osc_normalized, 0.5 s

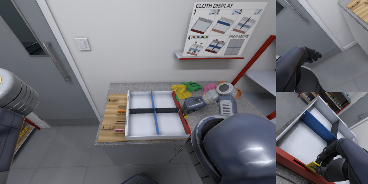R 298 -471 104, 13 1 -99, 44 90 7, 0, tips 15 40 125, 24 53 125, 7 53 126, -10 43 56, -22 42 51. L 357 382 264, -1 0 -100, -94 34 0, 96, tips 15 12 123, 21 -106 124, 4 -106 125, -13 -107 122, -28 -104 102. Base. Head -26 44. Camera 106 -38 645, 64 -32 -70, -44 -90 0

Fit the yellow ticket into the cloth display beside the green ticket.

[0.008, -0.007, -0.003, -0.003, -0.004, 0.001, 1.00, 0.000, 0.000, 0.000, 0.000, 0.000, 0.000, 0.000, 0.000, 0.000, 0.000, 0.000, 0.000, 0.000, 0.000, 0.000, 0.007, -0.007, 0.000, 0.000, 0.000, 0.000, -1.00, 0.000, 0.000, 0.000, 0.000, 0.000, 0.000, 0.000, 0.000, 0.000, 0.000, 0.000, 0.000, 0.000, 0.000, 0.000, -0.111, 0.054, 0.000, 0.000, 0.000]
